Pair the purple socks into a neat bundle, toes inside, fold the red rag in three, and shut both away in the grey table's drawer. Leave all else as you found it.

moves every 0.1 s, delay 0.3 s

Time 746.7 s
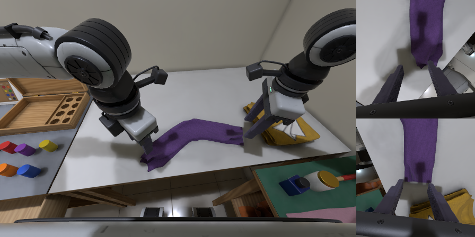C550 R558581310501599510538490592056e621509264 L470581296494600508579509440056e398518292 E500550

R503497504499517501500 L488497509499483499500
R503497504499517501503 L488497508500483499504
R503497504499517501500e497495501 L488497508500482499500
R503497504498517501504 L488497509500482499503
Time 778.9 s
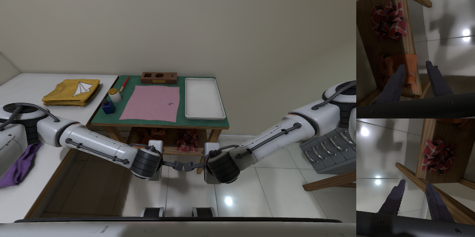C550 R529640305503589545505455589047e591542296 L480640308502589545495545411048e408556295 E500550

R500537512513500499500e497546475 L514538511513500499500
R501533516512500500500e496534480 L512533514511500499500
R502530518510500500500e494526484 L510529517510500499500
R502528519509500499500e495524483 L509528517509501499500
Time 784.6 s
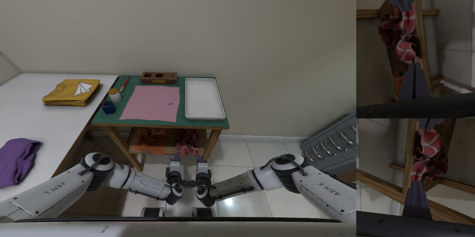C550 R529677325504554584503416554000e581589276 L497677327504555584497584445002e437592279 E500550

R500500500500500500540
R500500500500500500540
R500500500500500500540
R500500500500500500540
R500500500500500500530
hold
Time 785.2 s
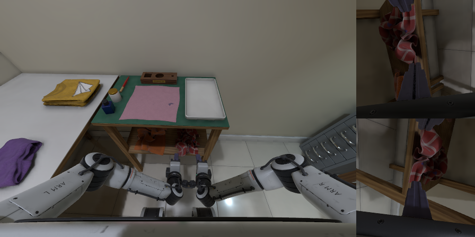C550 R529677326504554584503416554000e581589276 L497677327504555584497584445002e437592279 E500550

hold
hold
R500504501
R500511503
R500516505
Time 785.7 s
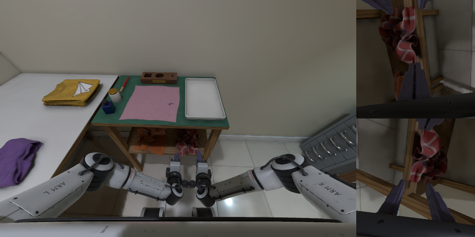C550 R529677326504554584503416554049e581589276 L497677327504555584497584445002e437592279 E500550

R500518505
R500518507
R501516510
R501514511
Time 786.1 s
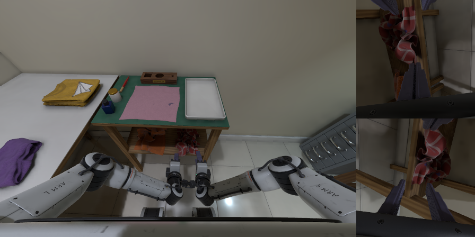C550 R529681327504554584503416554049e579591275 L497677327504555584497584445002e437592279 E500550

R501511511
R500509508
R499507503
R500505500
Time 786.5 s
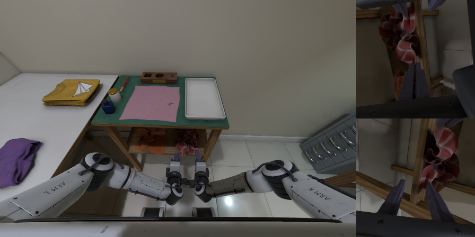C550 R530688331504554584503416554049e575594273 L497677327504555584497584445002e437592279 E500550

hold
R500503497
R500503494
R500503491
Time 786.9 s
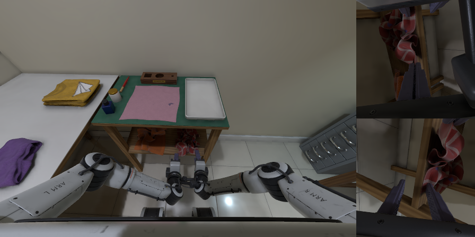C550 R530691333504554584503416553049e572595272 L497677327504555584497584445002e437592279 E500550

R500502487e501499501
R500502487e501499501
R499503490
R499502493
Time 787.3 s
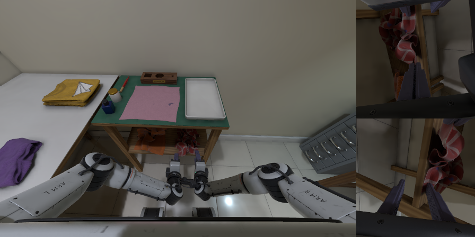C550 R530691331504553585503415553050e572595272 L497677327504555584497584445002e437592279 E500550

hold
R500498500498500500483
R501491506
R501487509500500500470
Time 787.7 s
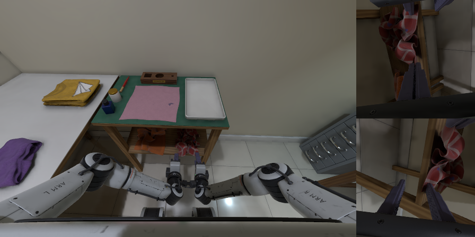C550 R529691329504553585503415553049e573595271 L497677327504555584497584445002e437592279 E500550

R501488505
R500492500499500500494
R500493499
R500496499
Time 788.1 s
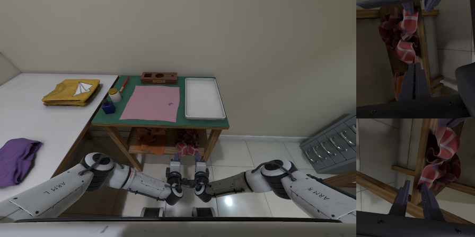C550 R530687331504554584503416554019e575593274 L497677327504555584497584445002e437592279 E500550

R500498500
hold
hold
R500500500501500500488
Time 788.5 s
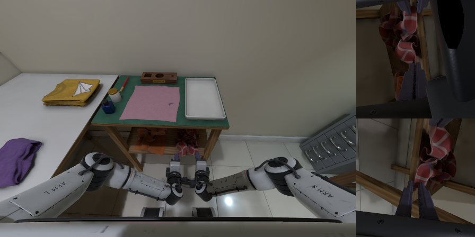C550 R530684330504555583503416555013e577591275 L497677327504555584497584445002e437592279 E500550

hold
hold
hold
hold
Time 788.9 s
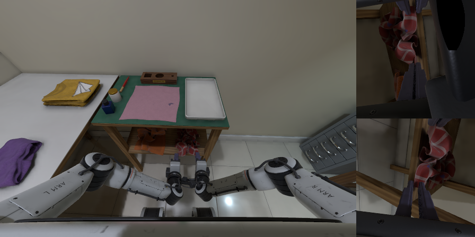C550 R530684331504554584503416554013e577592275 L497677327504555584497584445002e437592279 E500550

hold
R500498499
R500495496
R500490494
R500486491
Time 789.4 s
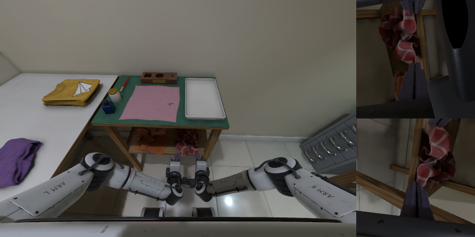C550 R529684330504554584503416554002e577592274 L497677327504555584497584445002e437592279 E500550

R500485491
R500488492500500500500
R500493495
hold
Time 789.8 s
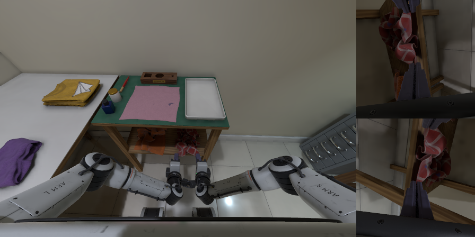C550 R529678327504554584503416554002e581590275 L497677327504555584497584445002e437592279 E500550

hold
hold
hold
hold
R501495496498499500500e504494505 L496494495498500500500
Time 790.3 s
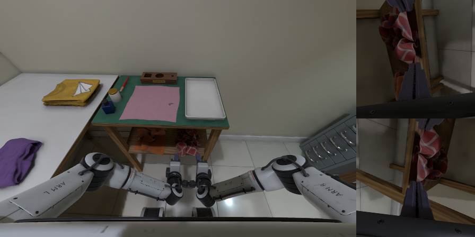C550 R529677326504554584503416554002e582589275 L497677327504555584497584445002e437592279 E500550

R503488491495499500500 L492487490496500500500
R506478484492499500500 L485479483493499500500
R507470478490499500500 L480471476490498501500
R507465475488499500500e527474507 L477466473488498501500e467478513
R507463474487499500500e526471507 L477463473487498501500
